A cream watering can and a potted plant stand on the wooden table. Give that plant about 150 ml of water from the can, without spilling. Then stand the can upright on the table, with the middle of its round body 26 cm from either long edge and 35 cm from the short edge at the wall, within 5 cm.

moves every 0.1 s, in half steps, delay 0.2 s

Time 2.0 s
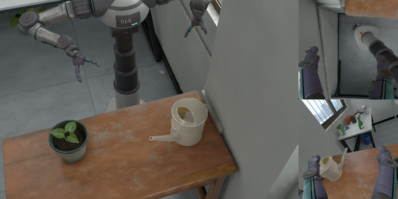C552 R443785509560518422423539449083t500450596i508549597m492549597e373779575 L559797582500600500404500471083t500550596i508451597m492451597e576771632

hold
R488494502 L499490496495498497500t500498500i500501500m500501500
R468488504 L500478490489494494500t500492503i500506502m500506502
R446480506 L499464484482490491500t500499500i500502500m500502500
R431474509 L500454478477488488500t500497500i500504500m500504500
R431472509e491450559 L500456480477488488500i500503499m500503499
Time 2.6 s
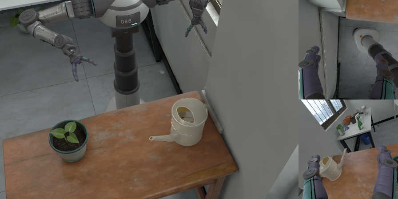C552 R437783509561518423423539449083t500450596i508549597m492549597e372778582 L559793579504600492405501468081t500546598i508454598m492454598e576770631

R446476506e496452542 L499466484484492491500t500497499i500503499m500503499
R460480504e499458529 L500476488488494492500t500497499i500503499m500503499e500490492
R462484501e501484524 L500478490489494494500t500497500i500502500m500502500e502490491
R462484503e503516526 L500478490489494494500t500488502i500510502m500510502
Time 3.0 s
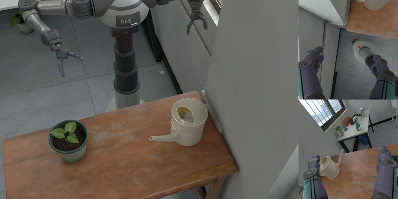C552 R425778511560518422423539449083t500450596i508549597m492549597e370768592 L559785576512597480408504461075t500543596i508458597m492458597e577766629

R458482506500500500500 L500474488486494492500t500499500i500503500m500503500
R444478507 L500462482480490490500t500499500i500500499m500500499
R434474509 L499450476475486487500t500496500i500504500m500504500
R440476508 L499444472473484485500t500502499i500501500m500501500
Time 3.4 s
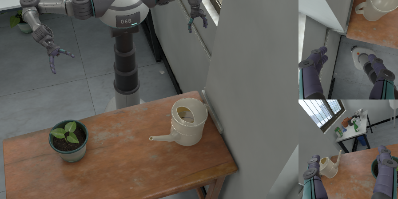C552 R415774512560518422423538450083t500450596i508549597m492549597e371774597 L559779573519593470411504455065t500539597i508463597m492463597e577764627

R454482507500498500500 L499444472471486485500t500498499i500504500m500504500
R476490505 L500444469470486483500t500498499i500503500m500503500
R494496501 L500446469471484485500i500504500m500504500
L499450464471484485500t500496500i500504500m500504500
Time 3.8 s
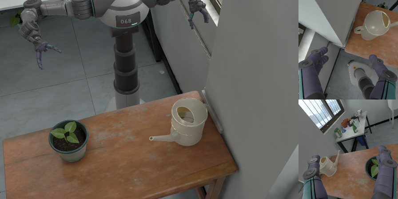C552 R405770513561518423423539449083t500450596i508549597m492549597e373778599 L559767566534582454417504445060t500537596i508466597m492466597e577756623

L500456457471484487500t500497500i500504500m500504500
L500464447471482489500t500497500i500504500m500504500
L502470436472480491500t500495500i500504500m500504500
L502478426472480493500t500492500i500505500m500505500e487466445
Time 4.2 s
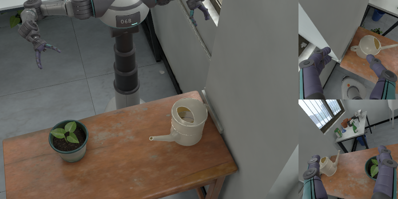C552 R405770513561518423423538449083t500450596i508549597m492549597e373778599 L559757557547567443424498435052t500533596i508470597m492470597e576748618

L502486424473482495500t500495500
L500492435477486496500t500494500i500505500m500505500
L501494451483490497500t500498500i500505500m500505500
L501496475t500495500
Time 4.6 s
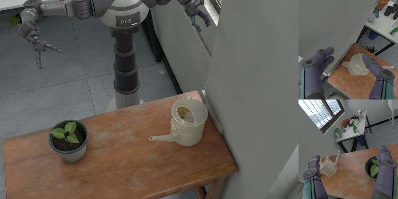C552 R405770513561518423423538449083t500450596i508549597m492549597e373778599 L560754540558553438434487426039t500526596i508475597m492475597e573741607

L501498494498498500500t500491498i500507498m500507498
Lt500499500i500501500m500501500
Lt500499500
Lt500502501
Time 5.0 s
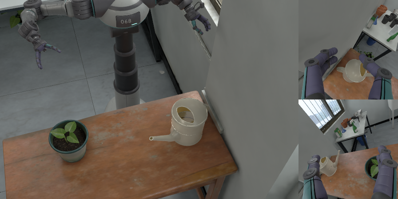C552 R405770513561518423423538449083t500450596i508549597m492549597e373778599 L560753538559552438435485425031t500521596i508479597m492479597e572740604

R500504500 L500504500
R500510500e500508502 L500512500e500512498
R500518500e500518502 L500520500e500522498
R500526500e500526500 L500526502e500528500
R500532500e500532500 L500530502e500532500
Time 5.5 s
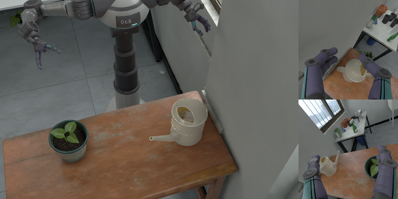C552 R405772513561518423423539449083t500450596i508549597m492549597e373780599 L560756538559552438435485425032t500522596i508479597m492479597e572743604

R500538500e500538502 L500538500e500538500
R500544500e500542502 L500544500e500542500
R500550500e501546504 L500550500e500544500
R500548502e500544502 L500546500e500544500
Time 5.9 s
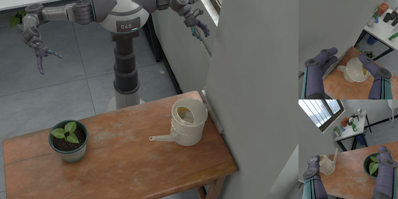C552 R405782513561518423423538449083t500450596i508549597m492549597e373788599 L560765538559552438435485425032t500522596i508479597m492479597e572750604

R500544502e500544502 L500544500e500544498
R500540500e500542500 L500540500e500542500
R500542500e500542500 L500542500e500542500
R500542500e500544500 L500542500e500542500
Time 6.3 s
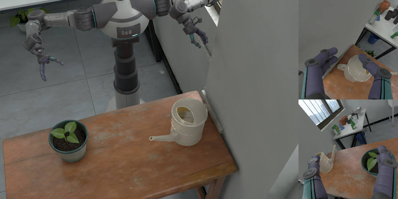C552 R406791513561518423423538449083t500450596i508549597m492549597e373798600 L560774538559552438435485425032t500522596i508479597m492479597e572760604

R500540500e500542500 L500540500e500542500
R500540500e500542500 L500540500e500542500
R500542500e500542500 L500542502e500542500
R500540500e500542500 L500542502e500542500
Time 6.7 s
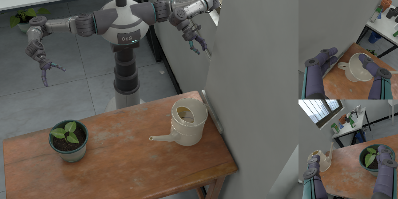C552 R406800513561518423423538449083t500450596i508549597m492549597e373807599 L560783538559552438435485425032t500522596i508479597m492479597e572769604

R500540500e500540500 L500540500e500540500
R500538500e500540500 L500538500e500540500
R500538500e500540500 L500538500e500540500
R500538500e500540500 L500538500e500540500
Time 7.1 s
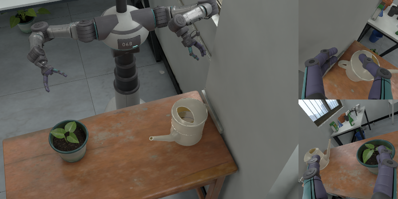C552 R405808513561518423423539449083t500450596i508549597m492549597e373816599 L560792538559552438435485425032t500522596i508479597m492479597e572778604

R500540500e500540502 L500538500e500540500
R500540500e500538502 L500540500e500540500
R500540500e500538502 L500540500e500540500
R500538500e500540500 L500540500e500538500
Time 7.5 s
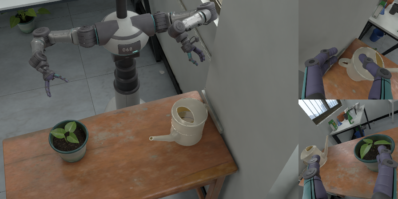C552 R405817513561518423423538449083t500450596i508549597m492549597e373824599 L560800538559552438435485425032t500522596i508479597m492479597e573786604

R500538500e500540502 L500538500e500538500
R500538500e500538502 L500538500e500538500
R500536502e500536500 L500536500e498538500
R500538500e500540500 L500538500e498540500
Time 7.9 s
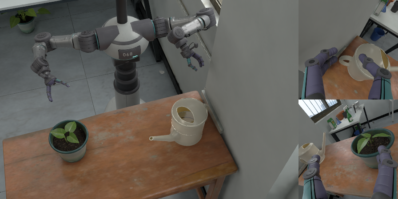C552 R405825513561518423423538449083t500450596i508549597m492549597e373832599 L560809538559552438435485425032t500522596i508479597m492479597e573795604

R500542500e500544500 L500542500e500542500
R500540500e500542500 L500540500e500542500
R500542500e500542502 L500542502e500544500
R500544500e500544502 L500544502e500544500
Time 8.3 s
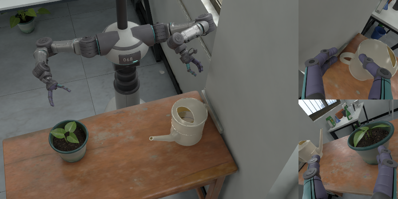C552 R405834513561518423423538449083t500450596i508549597m492549597e373841599 L560817538559552438435485425032t500522596i508479597m492479597e572803604

R500542500e500544502 L500542500e500542500
R500540500e500542500 L500538500e500540500
R500540500e500540500 L500540500e500540500
R500538500e500538500 L500538500e500540500
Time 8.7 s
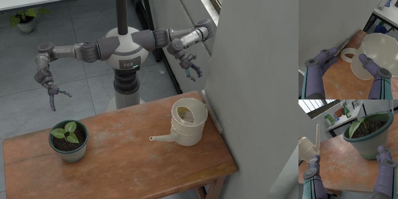C552 R405844513561518423423538449083t500450596i508549597m492549597e373850599 L560827538559552438435485425032t500522596i508479597m492479597e572813604

R500540500e500540502 L500540500e500540500
R500538500e500540500 L500538500e500538500
R500538500e500538502 L500538500e500538500
R500536500e500538502 L500536500e500538500
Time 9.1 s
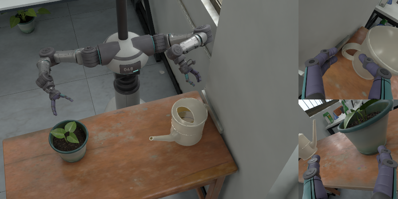C552 R405853513561518423423538449083t500450596i508549597m492549597e373859599 L560836538559552438435485425032t500522596i508479597m492479597e572821604

R500534500e500538500 L500536500e500538500
R500530500e498536500 L500530500e498536500
R500524500e498530500 L500524500e498532500
R500516500e500520500 L500516500e498522500
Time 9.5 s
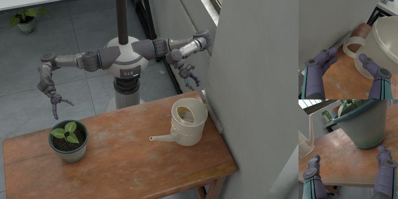C552 R405860513561518423423539449083t500450596i508549597m492549597e373867599 L560843538559552438435485425032t500522596i508479597m492479597e572829604

R500508500 L500510500
L500504500
hold
hold
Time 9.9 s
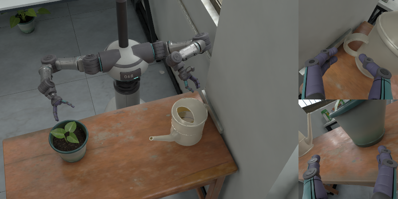C552 R405861513561518423423538449083t500450596i508549597m492549597e372869599 L560845538559552438435485425032t500522596i508479597m492479597e572832604

L504510497495500493500
L507520493488500488500
L510530490482500483500
L512536488480500480500
L513540485477500478500
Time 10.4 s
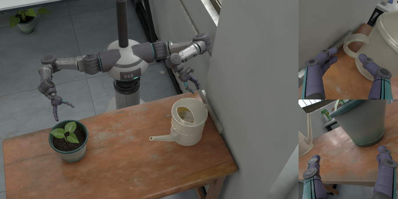C552 R405861513561518423423538449083t500450596i508549597m492549597e372869599 L561848537563542435434484426032t500522596i508479597m492479597e573834604

L515542485475500476500
L515542485475500476500
L515540483475500476500
L522536475477502478500
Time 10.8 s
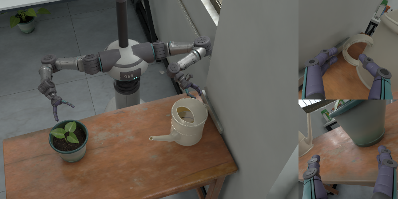C552 R405861513561518423423538449083t500450596i508549597m492549597e372869599 L564857533568519429431483429032t500522596i508479597m492479597e575840601

L530530468480502481500
L537518460488500488500
L539506458
L536498464
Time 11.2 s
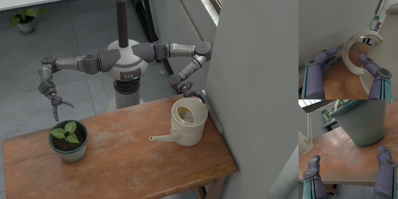C552 R405861513561518423423538449083t500450596i508549597m492549597e372869599 L570863527569500428429483432032t500522596i508479597m492479597e575845597

L527498472t500498500i500502500m500502500
L519500480t500494500i500506500m500506500
L515500485
L512500488t500494500i500506500m500506500
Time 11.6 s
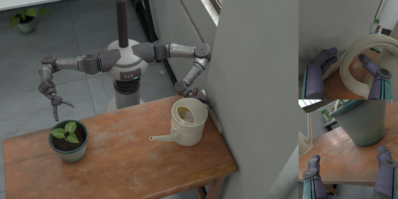C552 R405861513561518423423538449083t500450596i508549597m492549597e372869599 L576863521569500428429483432031t500521596i508479597m492479597e574844596

L510500490t500494500i500506500m500506500
L510500490t500494500i500506500m500506500
L512498489t500494500i500506500m500506500
L510498488t500494500i500506500m500506500
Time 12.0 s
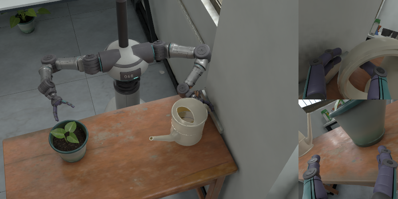C552 R405861513561518423423538449083t500450596i508549597m492549597e372869599 L579863518569500428429483432014t500513596i508487597m492487597e574844595

L510500490t500494500i500506500m500506500
L505500495497500505500t500494500i500506500m500506500
L502500498492500510500t500494500i500506500m500506500
L500498500490500510500t500495498i500505498m500505498
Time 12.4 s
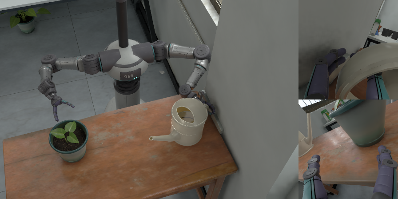C552 R405861513561518423423538449083t500450596i508549597m492549597e372869599 L581863516569500428429482432003t500507596i508493597m492493597e574844594

L500498500490500510500t500485492i500512494m500512494
L500500502488500512500t500477482i500519488m500519488
L500500500488500512500t500476479i500521486m500521486
L500498500490500512500t500486490i500512493m500512493
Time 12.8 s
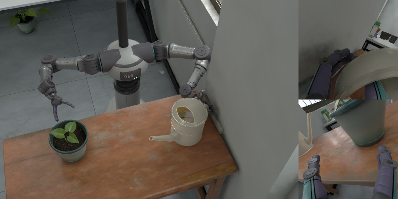C552 R405861513561518423423538449083t500450596i508549597m492549597e372869599 L581863516569500428431472434000t500500595i508499596m492499596e574845594

L500498500490500510500t500501501i500500501m500500501
L500498500488500511500t500511508i500491506m500491506
L500500500488500512500t500513508i500491505m500491505
L500500500490500512500t500513509i500492504m500492504
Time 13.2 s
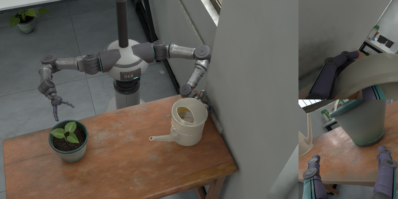C552 R405861513561518423423538449083t500450596i508549597m492549597e372869599 L581862516569500428434460437000t500489588i508507592m492507592e574846594

L500498500490500510500
L500496500490500510500t500510506
L500492500490500512500i500494502m500494502
L498490500488500512500t500503502i500499500m500499500
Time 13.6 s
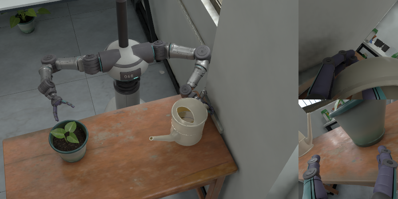C552 R405861513561518423423538449083t500450596i508549597m492549597e372869599 L581862516569500428438449441000t500494592i508504594m492504594e574846595

L498488498488500511500t500499500i500503499m500503499
L493478497490500510500t500491494i500510494m500511494
L487466496493500507500t500484485i500516488m500518487
L483454495t500482482i500517487m500519486
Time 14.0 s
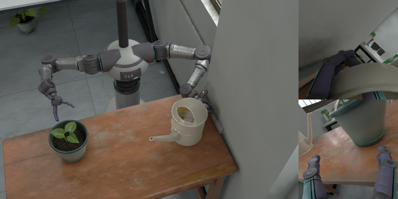C552 R406861513561518423423538449083t500450596i508549597m492549597e372869599 L581861516569500428442441445000t500492592i508505594m492504594e575846595

L480448494t500483484
L480448494t500485487i500511492m500517489
L485454497
L492470500
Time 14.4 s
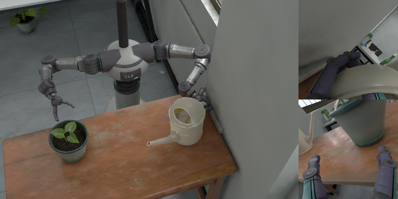C552 R406861513561518423423538449083t500450596i508549597m492549597e372869599 L577852514569499427441442444000t500489588i508513589m492506592e573842593

L496484501
hold
hold
hold
